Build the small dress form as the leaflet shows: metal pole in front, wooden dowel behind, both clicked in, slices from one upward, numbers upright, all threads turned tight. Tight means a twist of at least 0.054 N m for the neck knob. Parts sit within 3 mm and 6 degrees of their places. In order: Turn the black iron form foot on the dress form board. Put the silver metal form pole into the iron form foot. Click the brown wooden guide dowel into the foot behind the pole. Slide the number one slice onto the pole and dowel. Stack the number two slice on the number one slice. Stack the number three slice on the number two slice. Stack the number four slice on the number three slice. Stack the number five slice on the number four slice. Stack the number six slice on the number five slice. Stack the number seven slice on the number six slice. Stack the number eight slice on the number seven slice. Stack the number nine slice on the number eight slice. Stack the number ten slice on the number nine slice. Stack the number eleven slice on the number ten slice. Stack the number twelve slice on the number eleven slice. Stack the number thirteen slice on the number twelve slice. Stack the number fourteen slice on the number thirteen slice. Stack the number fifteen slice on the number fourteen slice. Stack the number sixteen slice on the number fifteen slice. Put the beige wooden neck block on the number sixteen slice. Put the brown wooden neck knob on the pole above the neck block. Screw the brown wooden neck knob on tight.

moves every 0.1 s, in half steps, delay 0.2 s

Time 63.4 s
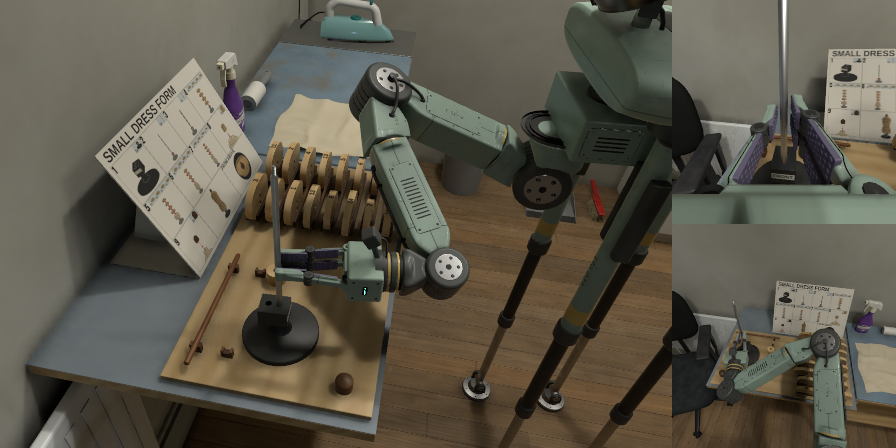C541 R489644392400500501501501600025e527609472

hold
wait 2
R515502502
R528502507499502497500
R529504525495508493500e504490500
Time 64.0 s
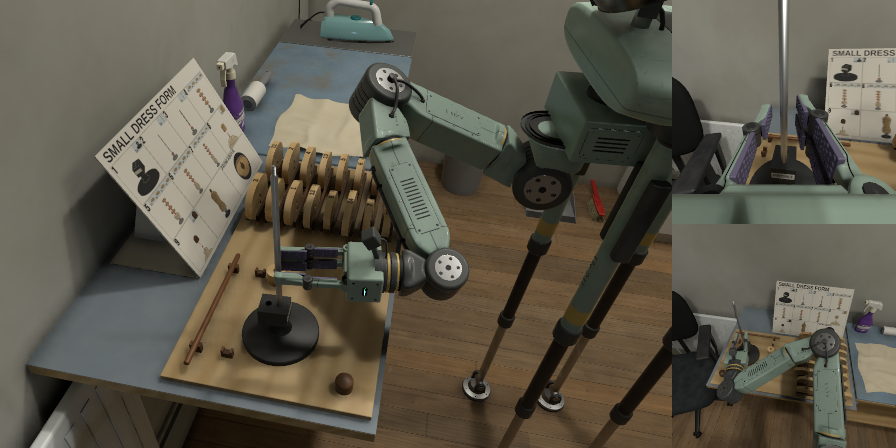C541 R489644392400500501501500600031e527609471

R522510547491516488500e515466506
R513516567487522482500e522458519
R506520584482530474500e518470537
R493524587476536469500e508500555
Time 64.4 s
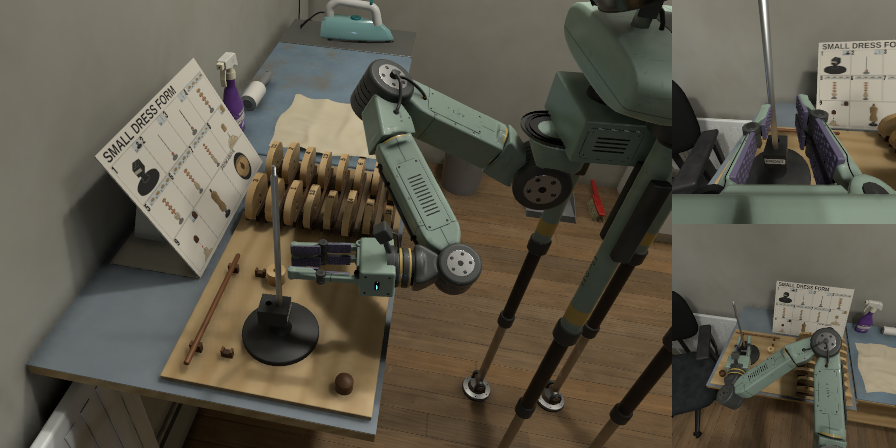C541 R495646399401507509509505599031e530604473

R479528582472540464500e501526564
R468530574470540463500
R466526561468538466500
R465526554467538468500e507518545
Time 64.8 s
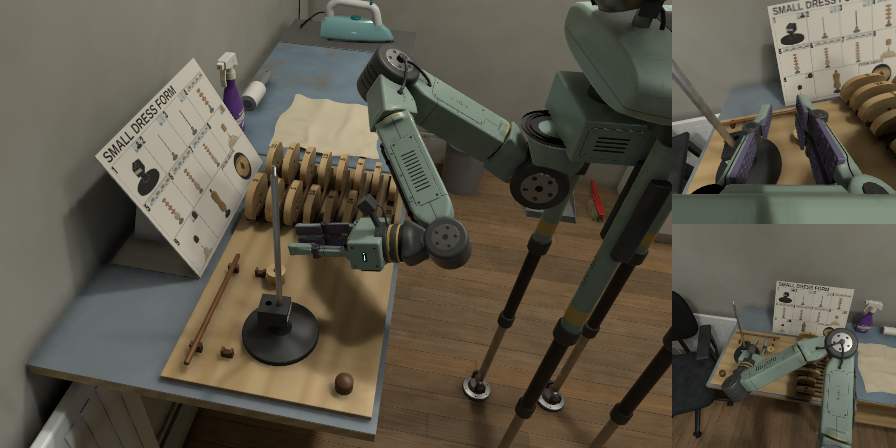C541 R493651418411534530538517591031e531608486

R464526549466536470500e513506539
R463522541463536472500e515500536
R464522532461536471500e508512532
R463516525461536471500e500528525
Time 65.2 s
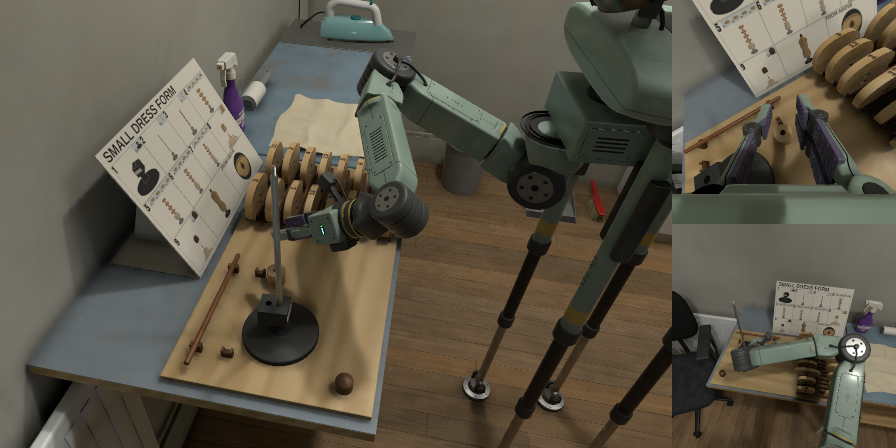C541 R485657429433563540566526570031e533611495

R462516515460534473500e499522518
R458512502459534475500e499510506
R457508490460532478500e490522494
R456504476458532477500e482532483
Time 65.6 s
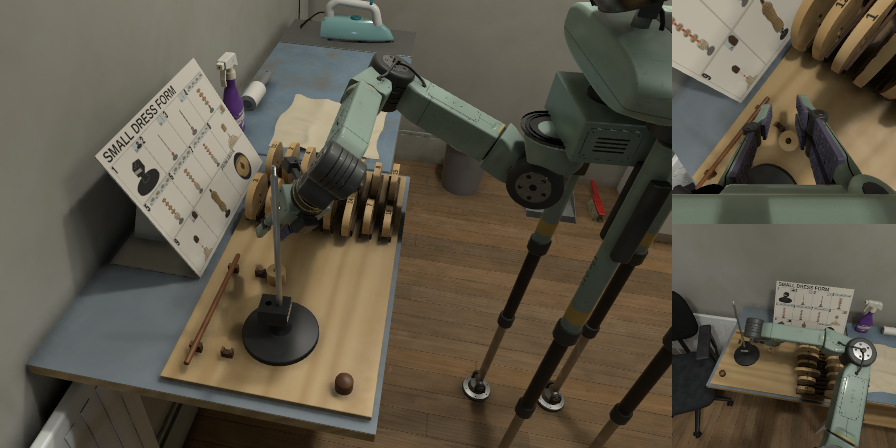C541 R476661434460586531588526540031e532615499

R455500466458534477500e479532472
R456496460457534478500e477532467
R456492455458532481500
R458490456460530482500
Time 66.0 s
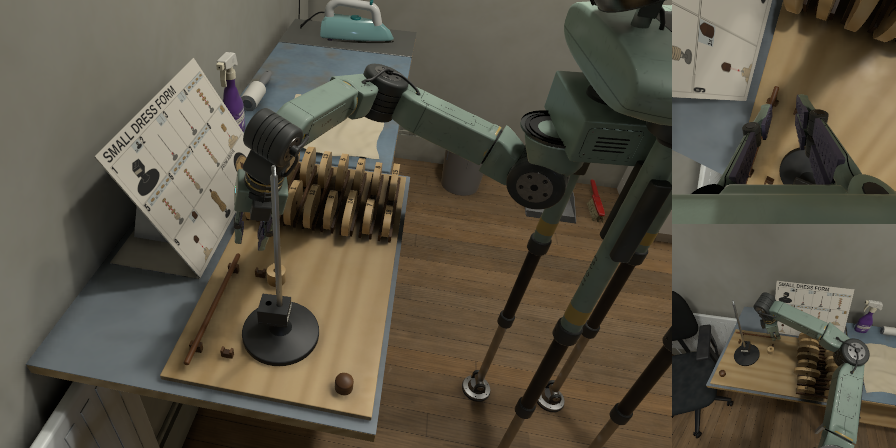C541 R467661428483598509598516509031e528622493

R466498463465526485500
R476528473475518491500
R485560485487510495500
R494568494
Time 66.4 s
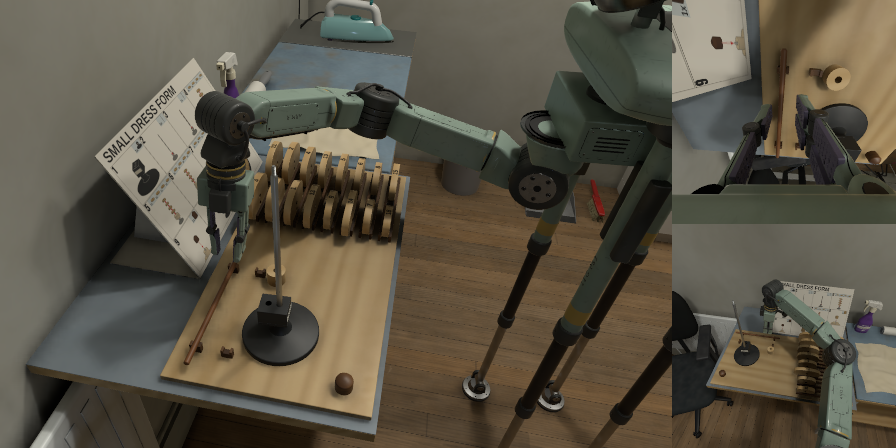C541 R458661419496598483599502484031e525628487

R500558500
R502544501
R499534502499500502500
R500520500
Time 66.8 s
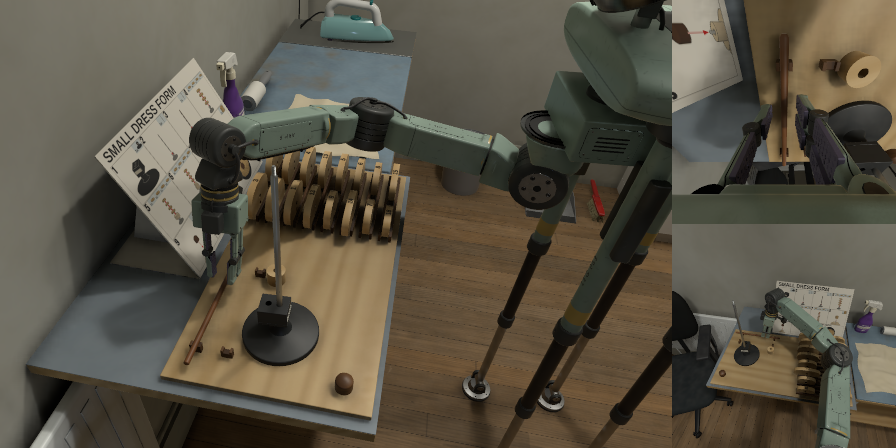C541 R457674418497598480598499481031e524635489

hold
hold
hold
R500500500500500500470
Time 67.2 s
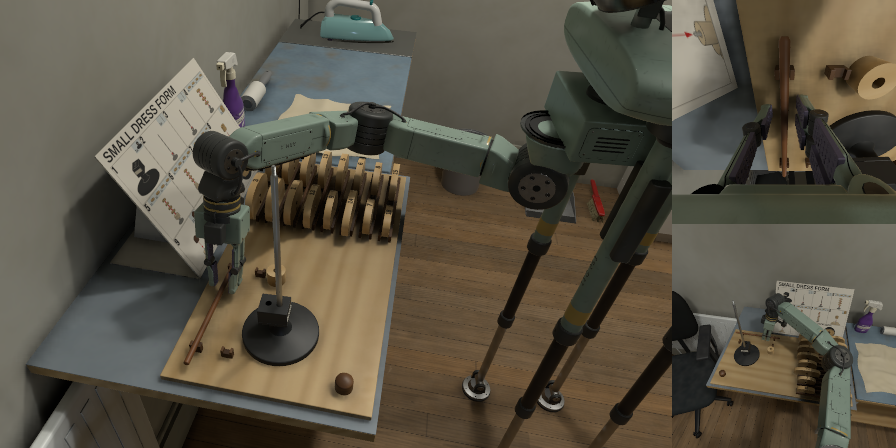C541 R457678418496598479598500481030e525637490

hold
hold
hold
hold
hold
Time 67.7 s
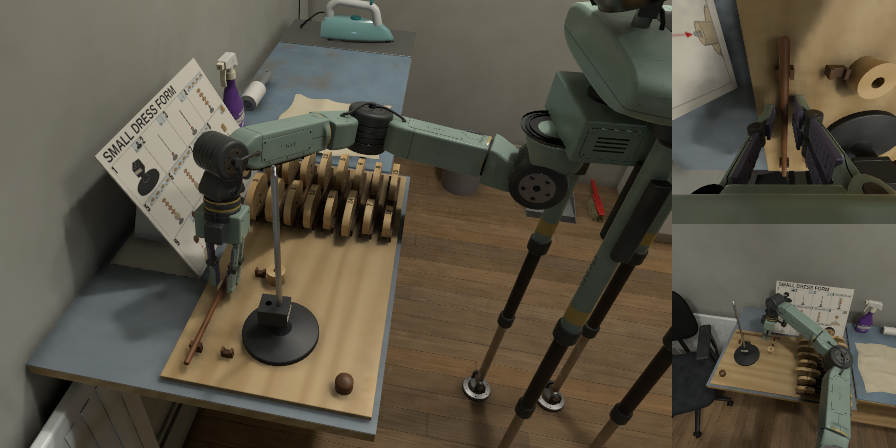C541 R457678418496598479598500481015e525637490

hold
hold
R500496500
R500482500
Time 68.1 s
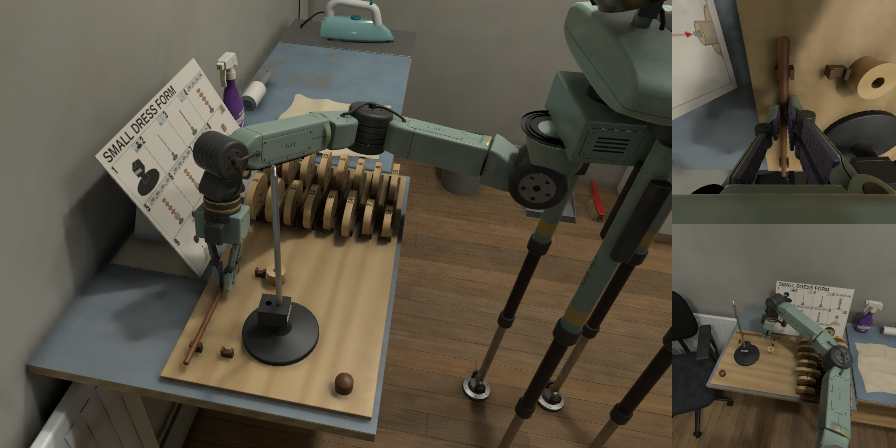C541 R457678418496598479598500481009e525637490

R500464504
R504444521
R508430543
R513440571
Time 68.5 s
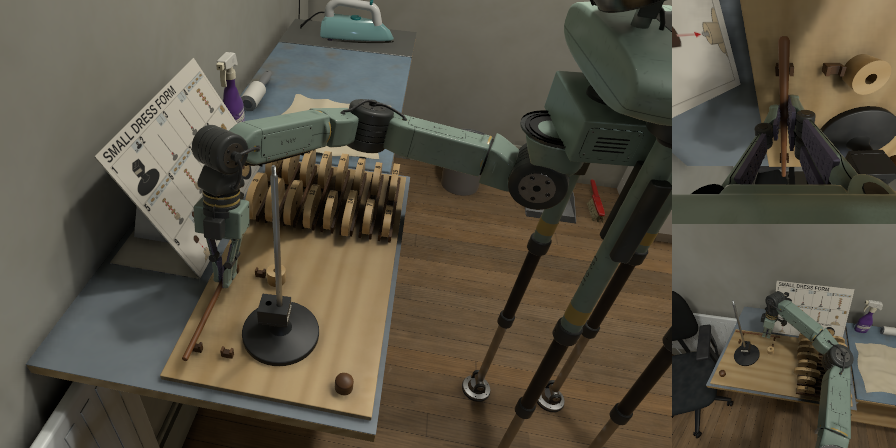C541 R457672419496598479598500481009e525633491

R518454588500496500500e523490557
R523460577496484500500
R528456561493468501500
R534450542489454503500e523482538
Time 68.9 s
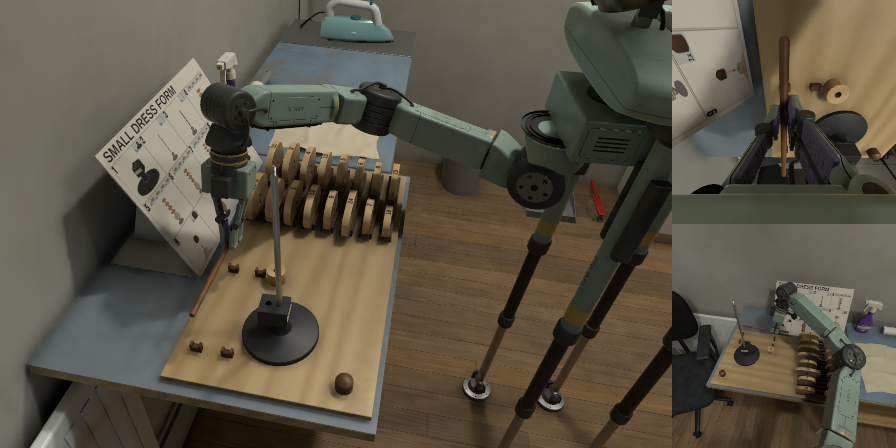C541 R460660434496598478599501484009e530630502

R540446531486446504500e524474534
R543446522485446506500e523470529
R545446514483444506500e524472527
R545448502482442508500e524472523
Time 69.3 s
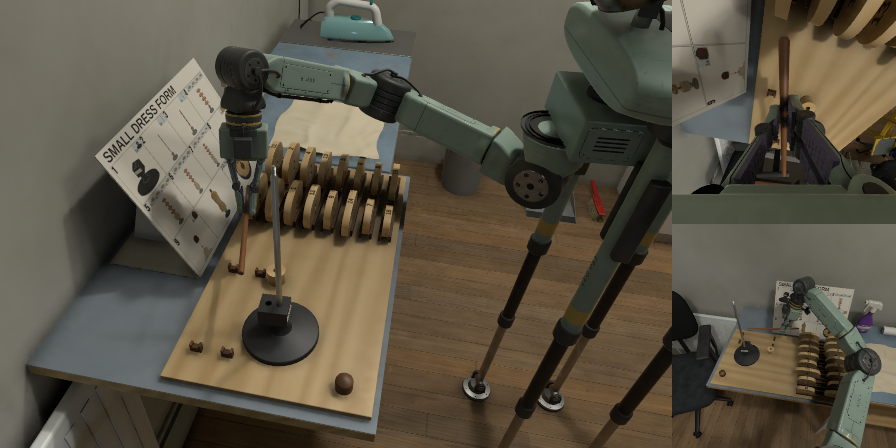C541 R468648443502595470598504519009e536625510

R541452493481444510500e514482512
R537454486481446510500e509486505
R535456483478446511500e504488500
R531458481477448512500
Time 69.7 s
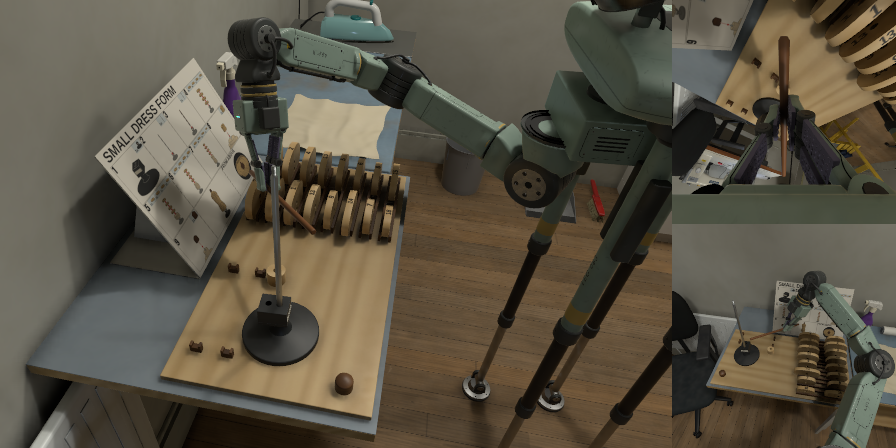C541 R478637443510591459581516557009e540620514

R528460479475448516500e497500496
R524464477475448516500e498496495
R524464477474448518500
R520466477473450519500
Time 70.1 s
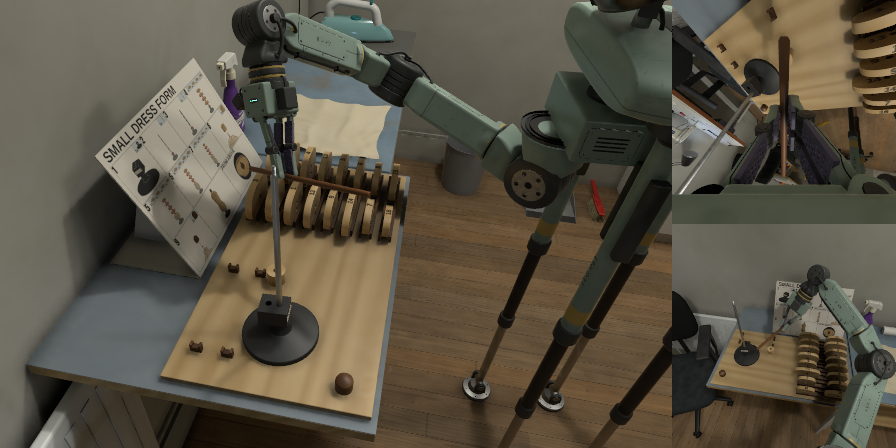C541 R485628439519584450550536579009e539619513

R514470478472452521500e495506493
R514472476469454522500e493502492
R514472476469456522500
R509474475469456524500
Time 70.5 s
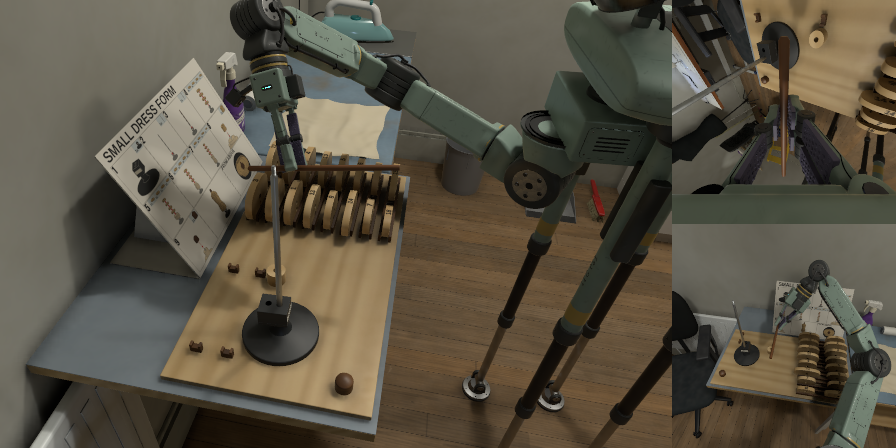C541 R489620433528576441506560580009e537620511

R505478475469458524500
R503480474465458526500
R500482475465460526500
R497484473464462528500
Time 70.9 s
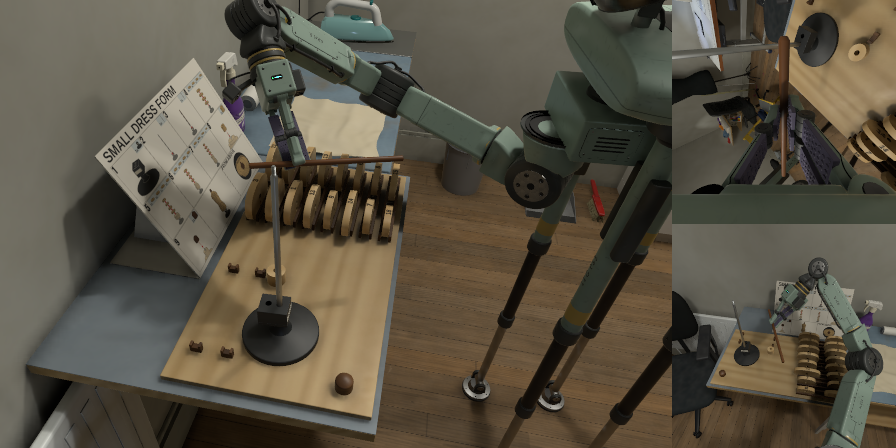C541 R491615428535567435474574562009e533626506

R495486472464462528500
R493488471464466528500
R491492470463468530500
R487494470460468530500
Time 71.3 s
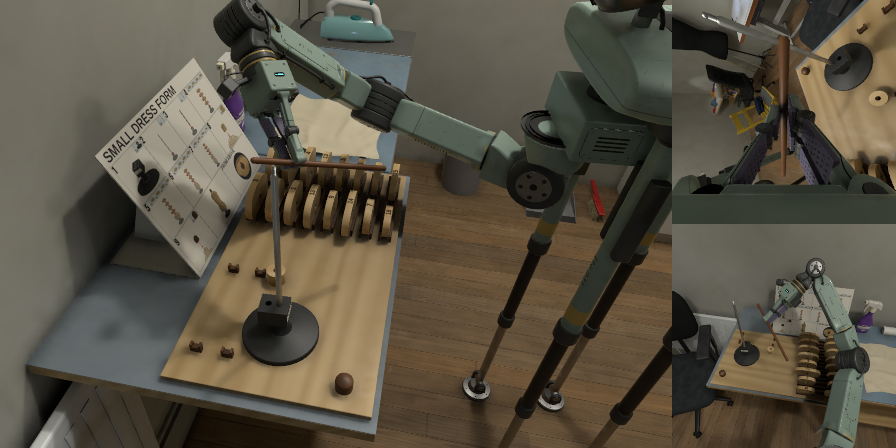C541 R490611422542557429443577528009e528632498

R483494468460470530500
R480496466459472532500
R480500466458472534500
R478502465458474534500
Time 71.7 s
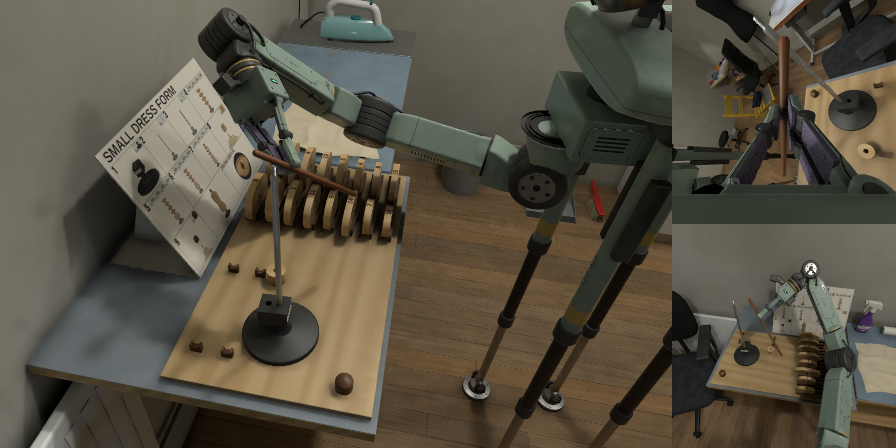C541 R487610415547545424424564491009e524636489

R475504463456478533500
R471504461456480535500
R472506464459482532500
R477506467464484528500
